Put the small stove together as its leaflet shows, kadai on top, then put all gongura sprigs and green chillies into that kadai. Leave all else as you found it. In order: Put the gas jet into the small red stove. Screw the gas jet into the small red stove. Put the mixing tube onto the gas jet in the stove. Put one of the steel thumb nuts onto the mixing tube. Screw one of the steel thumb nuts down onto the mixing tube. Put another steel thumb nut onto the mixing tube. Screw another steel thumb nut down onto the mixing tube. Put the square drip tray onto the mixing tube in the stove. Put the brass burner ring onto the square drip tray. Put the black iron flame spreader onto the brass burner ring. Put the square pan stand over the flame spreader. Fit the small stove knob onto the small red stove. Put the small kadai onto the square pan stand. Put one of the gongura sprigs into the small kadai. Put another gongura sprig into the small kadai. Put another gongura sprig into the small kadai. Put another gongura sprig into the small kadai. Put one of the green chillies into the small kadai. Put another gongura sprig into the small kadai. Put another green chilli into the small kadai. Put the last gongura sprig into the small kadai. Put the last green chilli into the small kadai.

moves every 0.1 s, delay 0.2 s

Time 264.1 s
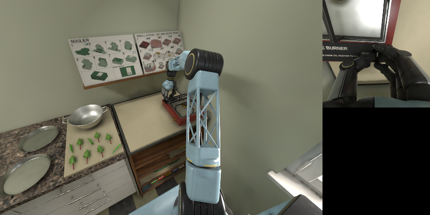C539 R514651473495600498411495455008t500485675i530504676m500516678r470504676e539543368

R498506499
R498506499
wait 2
R498503499500500500500
R498500499
R498499499
R498498499
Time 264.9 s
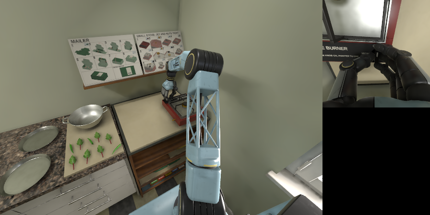C539 R514652473495600498411495456008t500485675i530504676m500516677r470504676e539543368

hold
Ri500499500r500499500
Rt500513495
hold
R500500500
hold
R499500499i500499500m500492498r500499500
hold
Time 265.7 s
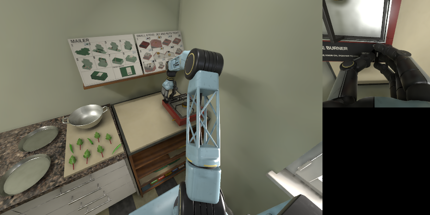C539 R514652473495600498411495456008t500485676i530503676m500516678r470503676e539543368

Rt500511496m500492498
Rt500505498m500497499
Rt500500499i500501500m500501500r500501500
Rt500499500
Ri500502500m500501500r500502500
Rt500499500i500502500m500502500r500502500
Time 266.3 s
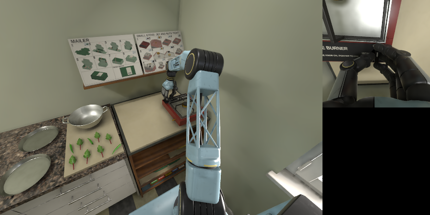C539 R514652473495600498411495456009t500484676i530503676m500517678r470502676e539542368

R500500500t500498500i500504500m500504500r500504500
Rt500494500i500509501m500507500r500509501
Rt500489500i500515502m500508500r500516502
Rt500489499i500514502r500514502
Rt500494499m500502500r500510501
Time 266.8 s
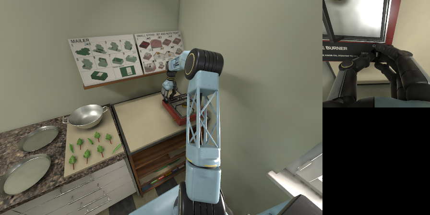C539 R514651473495600498411495456014t500483676i530506675m500520678r470506675e539542368

Rt500500501i500505501m500499500
Rt500502500m500498500
Rt500502500m500497500
hold
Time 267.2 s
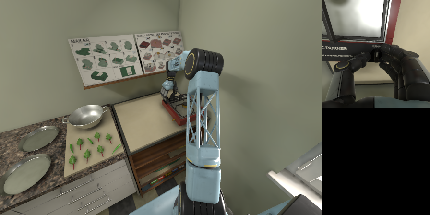C539 R514652473495600498411495456028t500473676i530521678m500525678r470522677e539542368

Rt500501500
hold
R500499499t500499500i500503500m500501500r500502500
R495488493501502500500t500495500i500506500m500505500r500506500
R489473485501505499500t500491500i500509500m500509500r500509500
R482457476502507499500t500489500i500511500m500511500r500511500
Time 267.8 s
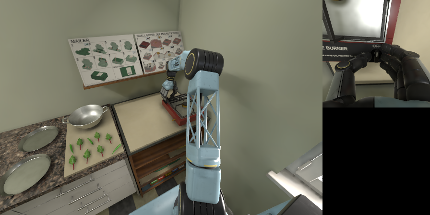C539 R514651473495600498411495456025t500475676i530523678m500523678r470522677e539542368

R478449471502509499500
R472447467502511499500
R466450465502514498500
R457460465503518498500
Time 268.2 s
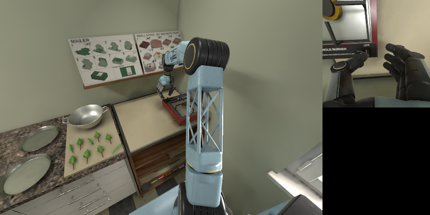C539 R506633463496600502406497466047t500464676i530534678m500534678r470534678e535532356

R450470465504522498500
R444482467505524499500
R441491469506525499500
R441498471506525500500
